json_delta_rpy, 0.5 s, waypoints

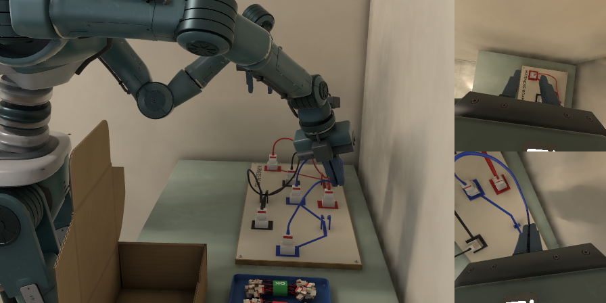R 617 -77 910, 36 19 -91, 89 -36 28, 3. L 495 304 1020, 9 49 -87, 98 -20 -1, 39. Base. Camera 345 -1185 1335, 4 95 -31, 100 -4 0

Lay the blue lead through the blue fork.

{"right": {"position": {"x": -21.4, "y": -16.0, "z": -47.9}, "rotation": {"roll": -8.8, "pitch": 4.3, "yaw": 14.3}, "grip": 0.00}, "left": {"position": {"x": 0.1, "y": 0.3, "z": -0.1}}}
